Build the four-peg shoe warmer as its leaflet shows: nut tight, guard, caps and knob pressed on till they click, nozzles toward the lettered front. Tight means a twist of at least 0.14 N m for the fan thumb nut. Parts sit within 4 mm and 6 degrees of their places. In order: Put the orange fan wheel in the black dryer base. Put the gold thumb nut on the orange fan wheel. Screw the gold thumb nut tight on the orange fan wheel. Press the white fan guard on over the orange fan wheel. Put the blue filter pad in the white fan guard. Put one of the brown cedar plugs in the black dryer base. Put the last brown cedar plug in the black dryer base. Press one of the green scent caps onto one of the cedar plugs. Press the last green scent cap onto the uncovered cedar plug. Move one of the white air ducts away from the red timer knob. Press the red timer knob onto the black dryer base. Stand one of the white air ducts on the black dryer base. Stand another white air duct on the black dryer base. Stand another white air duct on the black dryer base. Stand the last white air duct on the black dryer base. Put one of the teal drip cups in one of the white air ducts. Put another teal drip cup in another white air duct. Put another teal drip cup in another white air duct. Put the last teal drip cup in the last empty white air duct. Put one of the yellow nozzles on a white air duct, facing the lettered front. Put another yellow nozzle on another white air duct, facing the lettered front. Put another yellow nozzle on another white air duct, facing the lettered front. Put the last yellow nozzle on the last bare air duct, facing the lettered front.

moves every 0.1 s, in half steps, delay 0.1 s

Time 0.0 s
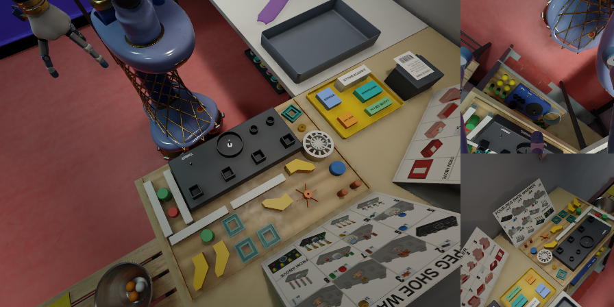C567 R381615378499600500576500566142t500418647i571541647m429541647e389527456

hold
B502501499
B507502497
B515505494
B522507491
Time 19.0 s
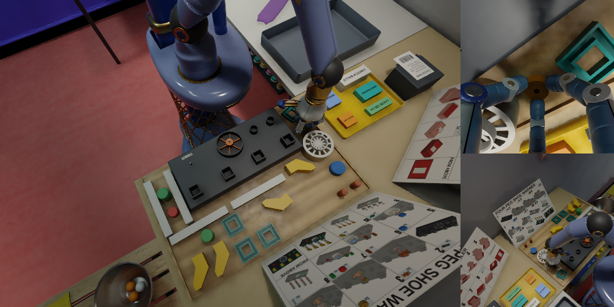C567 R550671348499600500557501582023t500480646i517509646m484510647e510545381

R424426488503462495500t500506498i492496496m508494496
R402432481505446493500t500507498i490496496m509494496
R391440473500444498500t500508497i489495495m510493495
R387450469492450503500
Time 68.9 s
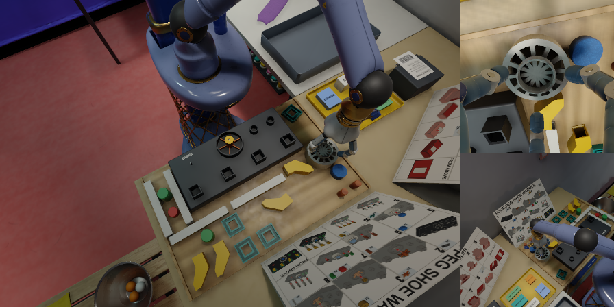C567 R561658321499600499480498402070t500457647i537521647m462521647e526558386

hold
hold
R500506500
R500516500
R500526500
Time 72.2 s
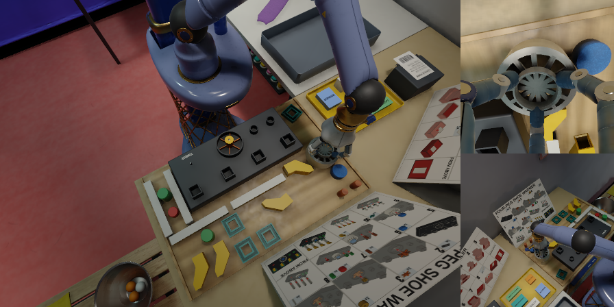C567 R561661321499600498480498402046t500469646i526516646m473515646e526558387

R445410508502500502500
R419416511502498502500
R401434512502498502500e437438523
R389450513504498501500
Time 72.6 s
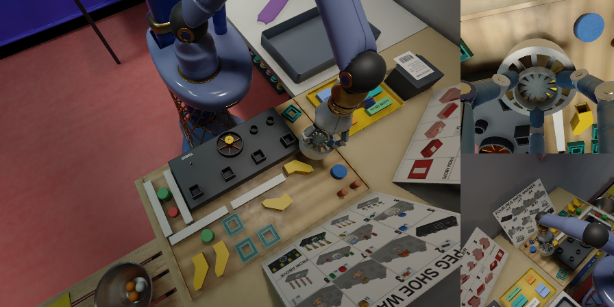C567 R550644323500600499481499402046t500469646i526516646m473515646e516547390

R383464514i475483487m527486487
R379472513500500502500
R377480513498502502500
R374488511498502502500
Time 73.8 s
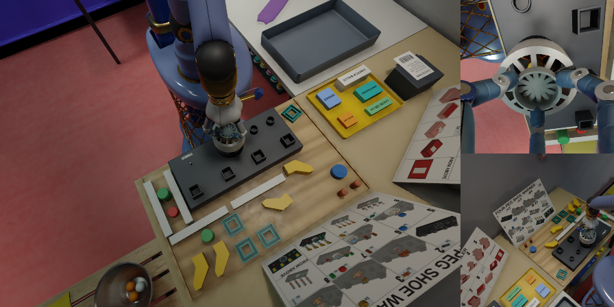C567 R487640329500600499481499402046t500469646i527515646m473516646e477528393

hold
hold
hold
R500504500
R500508500
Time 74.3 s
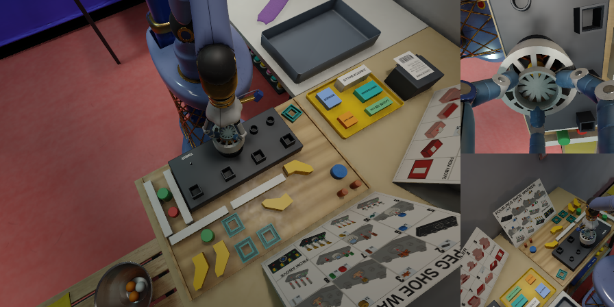C567 R487641329499600499481499402046t500469646i527515646m473516646e478528393

R500510502
R498510502498500500500
R500510502
R502510500
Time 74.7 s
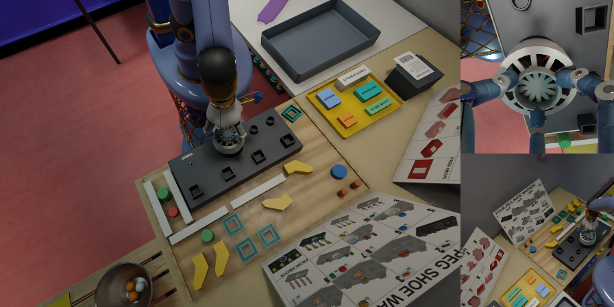C567 R486644329499600499481499402046t500469646i527515646m473516646e480528392

R500510500
R500510500
R500510500t500521492i473485487
R500510500
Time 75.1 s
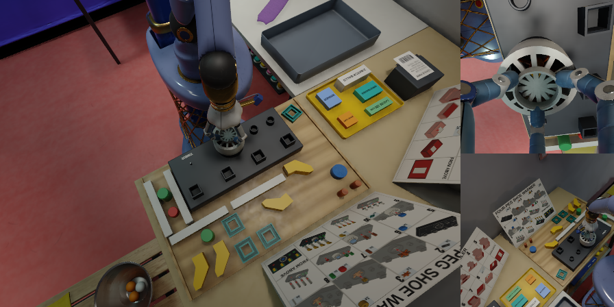C567 R487646329499600498481498402046t500469646i527515646m473516646e483529391

R500510500
R500510500
R500510500
R498510500
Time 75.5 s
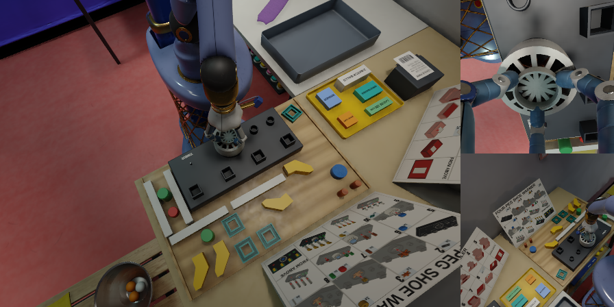C567 R487648329499600498481498402046t500469646i527515646m473516646e485530390

R500512500
R500510498
R500510498
R500514498
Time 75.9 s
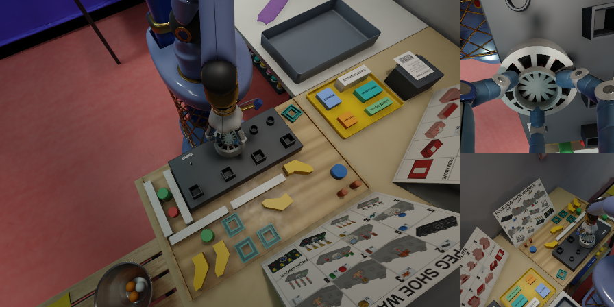C567 R487651329499600499481499402046t500469646i527515646m473516646e487531388

R500500498
hold
hold
hold
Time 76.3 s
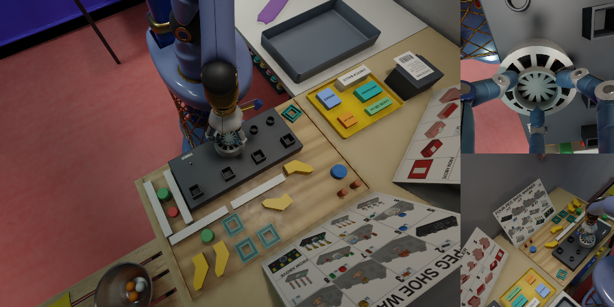C567 R487651329499600499481499402046t500469646i527515646m473516646e487531388

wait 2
Rt500515495i482490493m517490493
R498500498t500503499i495497499m504497499
Rt500499500i501500500m499500500
Rt500499500i501501500m499501500
Rt500499500i501501500m499501500
R500500500t500498500i501501500m498502500
Rt500494500i505504500m495504500
Rt500493500i505504500m495503500
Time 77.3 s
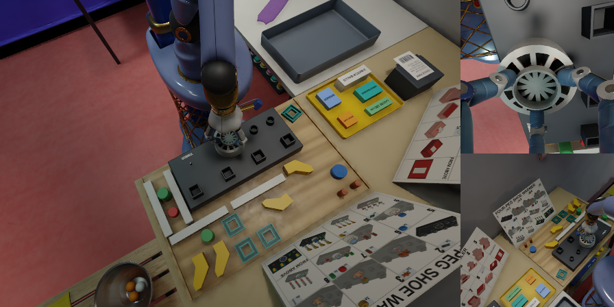C567 R487651329499600499481498402052t500466646i530516646m471517646e486531388

Rt500493500
hold
Rt500500501
Rt500502500i501501500
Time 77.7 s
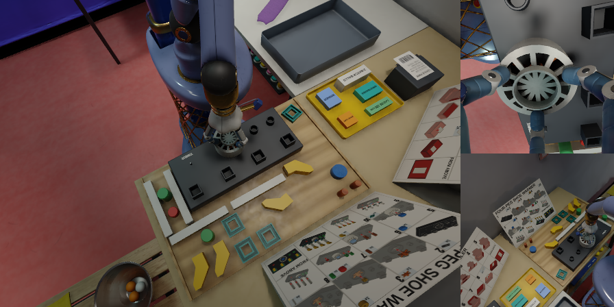C567 R487651329499600498481498402064t500458646i534520646m466519646e486531388

R500496500t500501500i498499500m501499500
R502486500t500502500i500501500m499500500
R510476497i501500500
R535470491i501500500
R562470483500496500500i500499500
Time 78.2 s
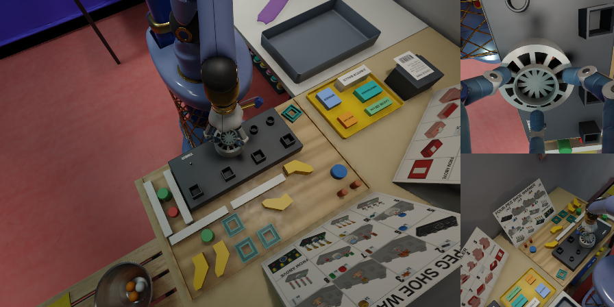C567 R488648329499600498481498402063t500460647i534520646m466519646e485530390

R588476478500488500500t500504499i495497499m505498499
R603484473500482500500t500501500i499500500m500500501
R611496472500476498500t500505499i495497499m505497499
R611506472500470498500t500500501i501501501m499500501
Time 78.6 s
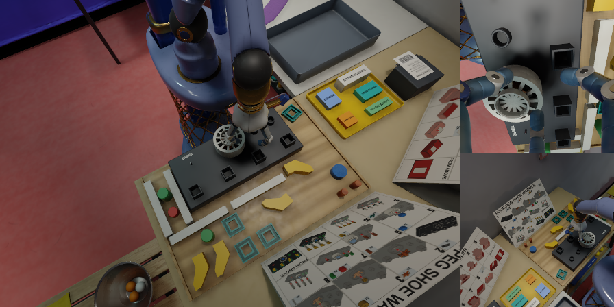C567 R505642324499600498489498401059t500462646i532518646m468519646e492532390

R611514472500462498500t500499500
R611520472499456496500
R609524471499454496500t500499500e561546471
R611526468498452498500
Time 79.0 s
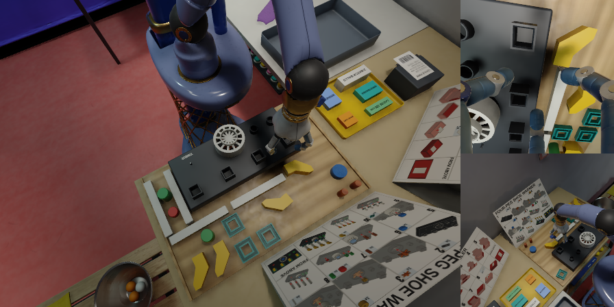C567 R530645318499600499516499401059t500462646i533519647m467518647e506540385

R611530470500454500500
R609534469500458500500
R606536467500466498500
R601538470500472498500
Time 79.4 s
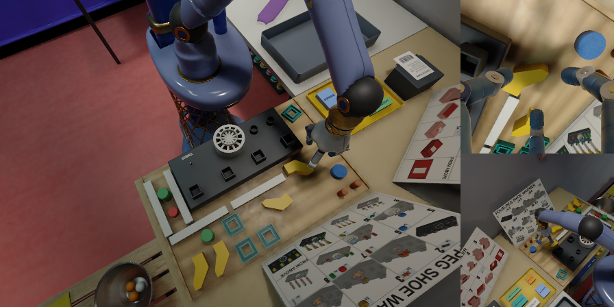C567 R557653311498600499550500414060t500462647i533519647m467518647e522558375

R581542475500480498500
R560544480499486496500
R533538487499492496500
R509528495
